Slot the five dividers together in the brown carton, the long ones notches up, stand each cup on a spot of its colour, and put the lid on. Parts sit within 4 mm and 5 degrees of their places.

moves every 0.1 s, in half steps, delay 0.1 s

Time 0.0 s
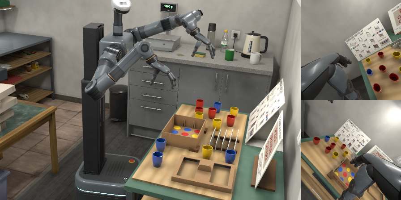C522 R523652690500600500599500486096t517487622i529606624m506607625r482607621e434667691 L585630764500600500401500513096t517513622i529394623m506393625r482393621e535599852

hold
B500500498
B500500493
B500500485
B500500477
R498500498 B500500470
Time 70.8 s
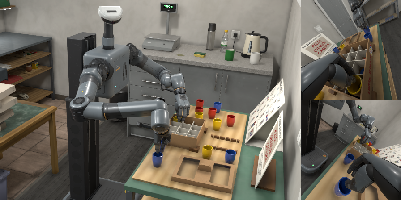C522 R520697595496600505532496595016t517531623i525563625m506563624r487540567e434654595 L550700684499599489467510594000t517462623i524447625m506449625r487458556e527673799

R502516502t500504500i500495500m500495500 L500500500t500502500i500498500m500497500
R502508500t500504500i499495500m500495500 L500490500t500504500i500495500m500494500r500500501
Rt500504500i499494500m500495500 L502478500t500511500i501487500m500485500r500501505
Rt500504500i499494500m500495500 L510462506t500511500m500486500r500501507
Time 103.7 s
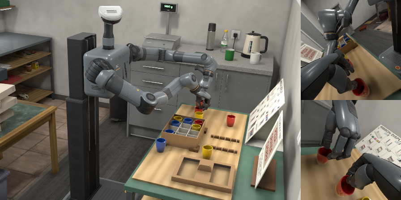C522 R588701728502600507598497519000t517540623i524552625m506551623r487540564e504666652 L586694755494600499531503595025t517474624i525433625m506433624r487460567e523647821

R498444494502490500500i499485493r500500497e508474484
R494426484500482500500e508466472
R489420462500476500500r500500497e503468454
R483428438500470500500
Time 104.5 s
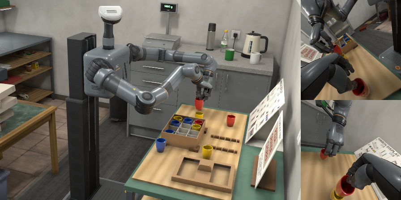C522 R582679708501600508587495549000t516540623i524552625m506551623r487541558e497659629 L586694755494600498531503595025t517474624i525433625m506433624r487460567e523647821

R471502396500468502500m500490495r500501499
R473502394500468502500
R473500394500468502500
R471500396500468500500r500501499
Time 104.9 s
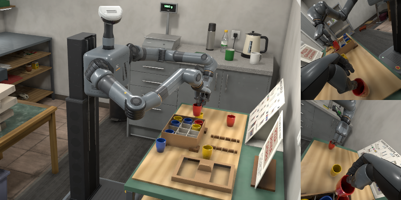C522 R576679685499600508573495568000t516540623i524552625m506551624r487542557e487658616 L586694755494600498531503595025t517474624i525433625m506433624r487460567e523647821

R471502396500470500500
R473502394500470502500
R473502394500468502500
R473502396500468502500
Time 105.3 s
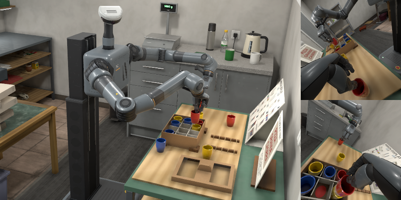C522 R570679666498600508558495581000t516540623i524552625m506551624r486543556e480657610 L586694755494600498531503595025t517474624i525433625m506433624r487460567e523647821

R475508402500470502500
R477516412500474502500
R485526440500480502500
R492528468498486500500
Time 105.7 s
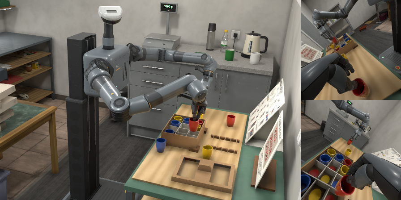C522 R564681643497600507537494593000t516540623i524552625m506551624r486543556e475656606 L586694755494600499531503595025t517474624i525433625m506433624r487460567e523647821

R496518490498492500500
hold
hold
hold
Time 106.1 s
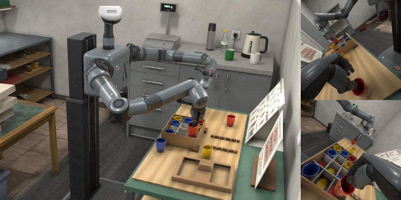C522 R563685641496600507532495595000t516540623i524552625m506551624r486543556e475656606 L586694755494600499531503595025t517474624i525433625m506433624r487460567e523647821

R498514502504494500500
R498530502506490500500
R498544502506490500500e500512506
R498550502504494498500
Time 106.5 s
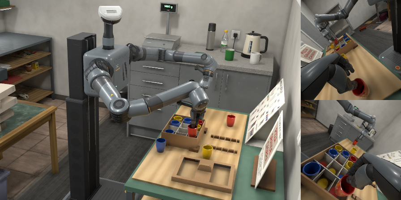C522 R563689641496599509527492596000t516540623i524552625m506551624r486543556e475658607 L586694755494600499531503595025t517474624i525433625m506433624r487460567e523647821

R498546500
R498536500500498500500
R500524502
R500516502
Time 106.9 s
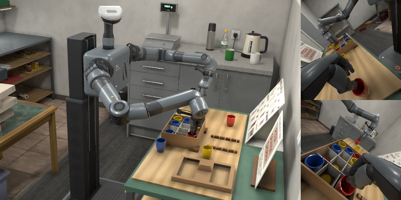C522 R563698642496599511525491596000t516540623i524552625m506551624r486543556e475661608 L586694755494600499531503595025t517474624i525433625m506433624r487460567e523647821

R500508500
hold
hold
R500502498t503513495i499492497m500495498 L500510500t500494500i500505500m500504501
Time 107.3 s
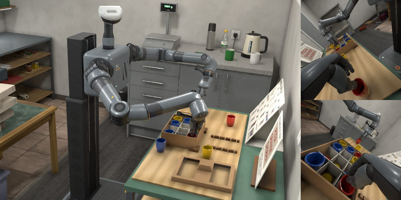C522 R563699642496599510525491596000t516540623i524552625m506551624r486543556e475662608 L586694755494600499531503595025t517474624i525433625m506433624r487460567e523647821

Rt500499500i500499500m500499500 L500520500
R500502500i500501500m500501500 L498528500t500494500i499505500m500505500
Rt500499500i500501500m500502500 L498530498t500494500i499506500m500506500
Rt500499500i500502500m500503500 L500524498t500495500i499505500m500506500
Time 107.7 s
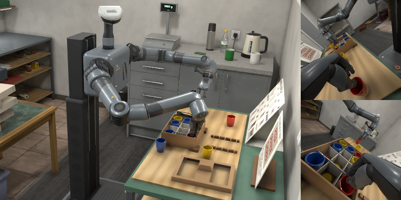C522 R563699642496599510525491596000t517537623i524553625m506552624r486543556e475662608 L586698755494600499531503595014t517468624i525438625m506437625r487460567e523649821

R500500500t500498500i500503500m500503500 L500516500t500494500i499506500m500506500
R500492500t500491500i501515501m500511500r500499504 Lt500494500i499506500m500506500
R500480498500502500500t500488500i502517499m500513500r500499505 Lt500494500i499506500m500506500
R504462490500506500500t500491500i501512499r500499505 Lt500498499i500502499m500502499
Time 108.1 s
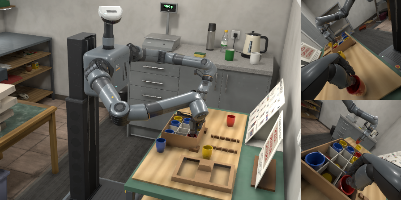C522 R563698642496599510525491596010t517533623i525561626m506559624r487542558e475661608 L586701755494600499531503595001t517462624i524444625m506444625r487460567e523650820

R512454480498510500500t500496500i500503499r500499505 Lt501488495i500506497m500505496r500500499
R529464458498518500500r500499505 L500500500t503478490i499511495m500509494r500500497
R541480435498524500500r500499504 Lt504472486i499514494m500512493
R547494423496524502500 Lt504474488r500500497
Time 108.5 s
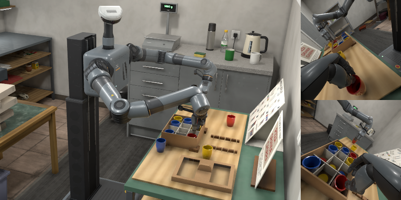C522 R567690635497599510535492593024t516526623i525568624m506567624r487541565e477657608 L586701755494600499531503595000t517459623i524446625m506446624r487460565e523650820

R549500423496524502500r500500501 L500498498r500500497
R545504431496524502500r500500501 L500486500r500500497
R539508441496520500500 L498468498r500500497
R527514458496514500500 L496446490500498500500
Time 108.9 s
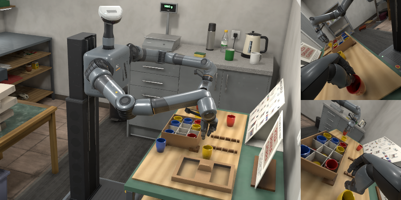C522 R577691619496600509551494586024t516526623i525567624m506567624r487540566e484652611 L586699755494600499531503595000t517458623i524446625m506446624r487460561e523649821

R514516476496510500500 L492430474500496500500i499515493r500499497
R504510490 L483428450500494500500e508474498
L475438426500492500500e512480492
L471456410500492502500i499514494r500499498e518492482
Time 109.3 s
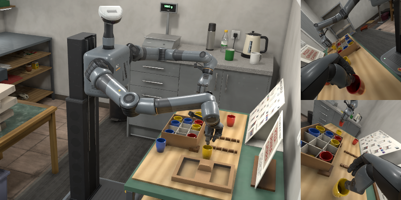C522 R580693615497600507556496583024t516526623i525567624m506567624r487540567e486652612 L583685747494600498528503596000t517458623i524446624m506446624r487459558e525644820

L467472402500492502500
L467484400498492500500
L467494400498492500500
R500500500 L467498398498492500500
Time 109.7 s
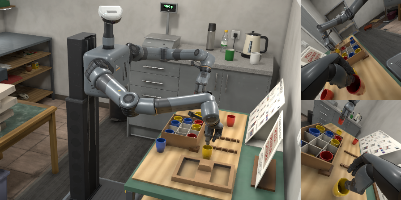C522 R580693614497600507556496583024t516526623i525567624m506567624r487540567e486652612 L576680726493600498522504597000t517458623i524446624m506446624r487458557e530646814

L465500398498492500500
L465500398500492498500
L467498398500492498500e529506446
L467498400498492500500e529502442
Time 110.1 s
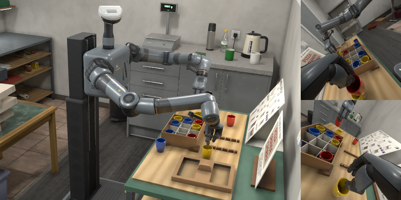C522 R580693614497600507556496583024t516526623i525567624m506567624r487540567e486652612 L569680703494600498516503599000t517458623i524446624m506446624r487458557e536649802

L467500400498494500500
L467500400498492500500
L467500400498492498500
L467508404498492498500
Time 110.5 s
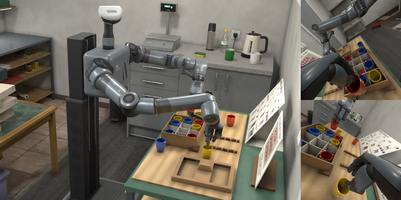C522 R580693614497600507556496583024t516526623i525567624m506567624r487540567e486652612 L562680681493600497511504599000t517458623i524446624m506446624r487458557e542650788

L471516414500494500500
L483524444500494500500
L492526472
L496520494
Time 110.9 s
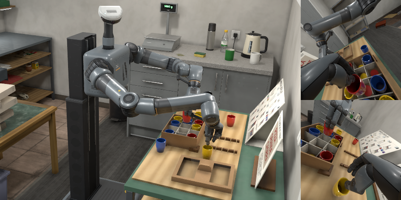C522 R580693614497600507556496583024t516526623i525567624m506567624r487540567e486652612 L557683666494600496507504600000t517458623i524446624m506446624r487458557e543652777

hold
L500500502i499515493m500511495r500499500
hold
L500502500498500500500
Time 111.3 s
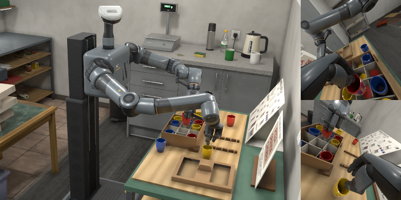C522 R580693614497600507556496583024t516526623i525567624m506567624r487540567e486652612 L556685665494600496506504600000t517458623i524446624m506447624r486458556e543653777

L500514502494504500500
L498528506492510500500
L498540506492510500500
L500548502
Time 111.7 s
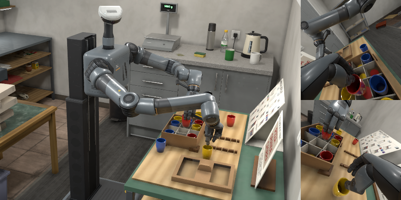C522 R580693614497600507556496583024t516526623i525567624m506567624r487540567e486652612 L556690666494599492511509599000t517459623i524446624m506447624r486457557e541657779

L500546500498502500500
L500536500
L498524500
L498514500
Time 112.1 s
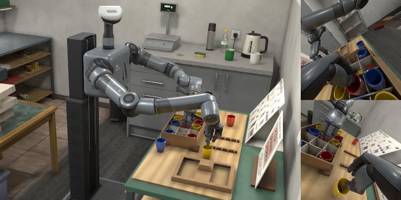C522 R580693614497600507556496583024t516526623i525567624m506567624r487540567e486652612 L556698666493599491512510599000t517459623i524446624m506447624r486457557e540661779

L500506500
hold
hold
R500510502t500502500i500498500m500498500 L500502502t503481492i499511495m500508496
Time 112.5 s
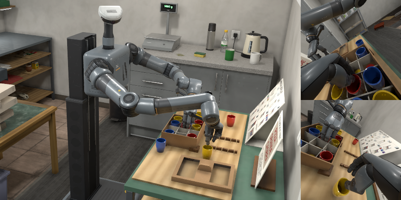C522 R580693614497600507556496583024t516526623i525567624m506567624r487540567e486652612 L556700666494599490512510599000t517459623i524446624m506447624r486457557e539661779

R500520502t500504500i500496500m500496500 Lt501493498i500504499m500503499
R500528502 Lt500501500i500499500m500499500
R502530502t500503500i500496500m500496500 L500502500t500501500i500499500
R500524502t500503500i500496500m500496500 Lt500501500i500498500m500498500
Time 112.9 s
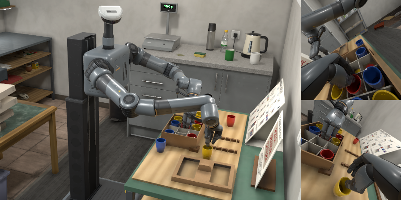C522 R580697615497600507556496583018t516529623i525564624m506563624r487540567e486653613 L556700666494599490512510599000t517460623i524445625m506446624r486457557e539661779

R500514500t500503500i500496500m500496500 L500500500t500502500i500498500m500498500
R500506500t500503500i500496500m500496500 L500492500t500506500i501494500m500494500r500501502
Rt500503500i500496500m500496500 L502480500t500513500i501487500m500489500r500501505
R500500500t500503500i500496500m500496500 L508464504500496500500t500511500i501489500r500502506e508478504
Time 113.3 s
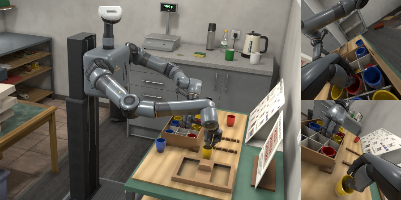C522 R580701615497600507556496583010t517533623i525560624m506559624r487540567e486655614 L556699666494599491512510599004t516463623i524443624m506443624r486457557e540661779

Rt500503500i500495500m500496500 L518454510500492500500i501494500r500502506
Rt500503500i500495500m500496500 L542464521500488500500r500501505
Rt500503500i500495500m500496500 L566480531502484500500r500500504
Rt500504500m500497500 L579490537502482500500
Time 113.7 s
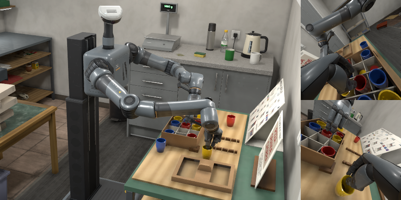C522 R580701615497600507556496583001t517536623i524554625m506554624r487540567e486655614 L563691669494599490505510599024t516473623i525433624m506433624r487460565e541656782

Rt501503499i500497499m500499499 L581498539502482500500
Rt502513496i500494497m500495497r500500498 L579500539502482500500
Rt503521491i499489495m500491495r500500497 L577500539502482500500
Rt503523490i499488495m500490495 L579500539502482500500
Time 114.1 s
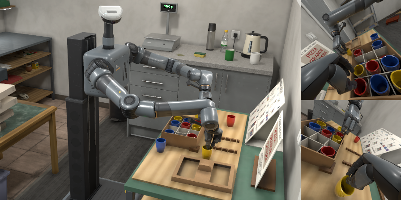C522 R580701615497600507556496583000t517538623i524553624m506552624r487540566e486655614 L580690677495599491492508599024t516474623i525433624m506433624r487459566e541654784

R500498500t503523490i499487495m500489495r500500497 L579500539502482500500
R500486500i499486494m500489494r500500497 L579500539502480500500
R500472502t503523490 L579500537504480500500
R496450506t503524489r500500497e490482486 L579498537504482500500
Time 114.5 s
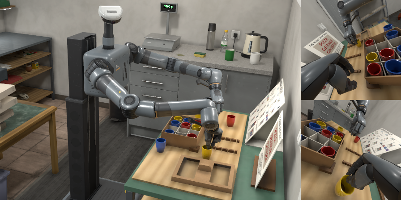C522 R580699615497600507556496583000t517539623i524552625m506551624r487540562e486654613 L598691686495600492478507597024t516474623i525433624m506433624r487459566e542652783

R488432512502500500500t503525489i499486494e482478478 L577498539502482500500
R472424526i499486493r500500497 L577500539502482500500
R455430545r500501497 L577500537502482498500
R439452561 L570504535502484498500
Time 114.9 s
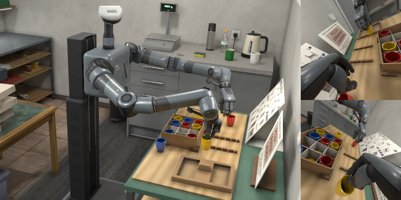C522 R576685619497600507556496583000t517539623i524552624m506551624r487540559e479651607 L615690694495600493465505594024t516474623i525433624m506433624r487459566e544649778

R429472569 L560510529502486500500
R427488575r500501499 L542514521502488500500
R427498575502500500500 L524516510500492498500
R431508571e440508479 L510510504
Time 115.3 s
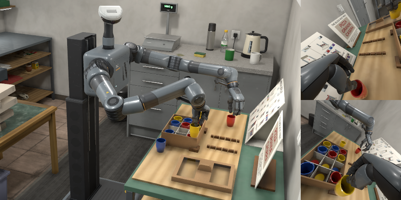C522 R561679634498600507556496583000t517539623i524552624m506551624r487542557e464654600 L626693699496600494456504590024t516474623i525433624m506433624r487459566e544648772

R439516561
R459524541
R482526520
R496518506
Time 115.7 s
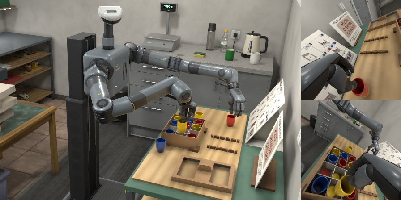C522 R551683645498600507556496583000t517539623i524552624m506551624r487542557e457656598 L627693700497600494455504589024t516474623i525433624m506433624r487459566e544648772

hold
hold
hold
hold
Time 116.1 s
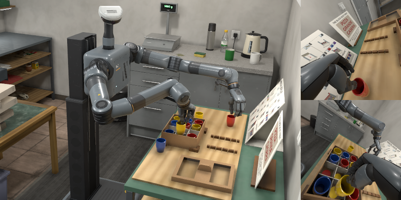C522 R551685645497600507556495583000t517539623i524552624m506551624r487542557e457656598 L627694700497600494455504589024t516474623i525433624m506433624r487459566e544648772

hold
R498514500504494498500
R498528502506488496500
R498542502506488496500
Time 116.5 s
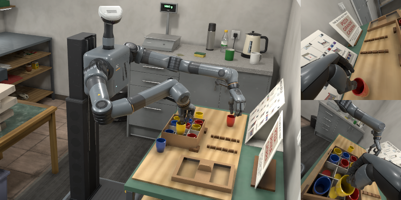C522 R550687646498600509554493584000t517539623i524552624m506551624r487542557e456658599 L627694700497600494455504589024t516474623i525433624m506433624r487459566e544648772

R498548500504490498500
R500546500
R500538500
R500526500
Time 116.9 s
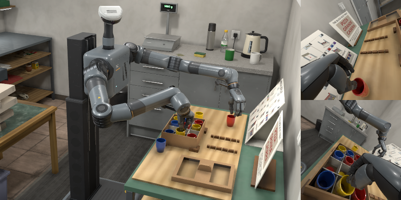C522 R550697646499599511548491587000t517539623i524552624m506551624r487542557e456662600 L627694700497600494455504589024t516474623i525433624m506433624r487459566e544648772

R500514500500500498500
R500506500
hold
hold
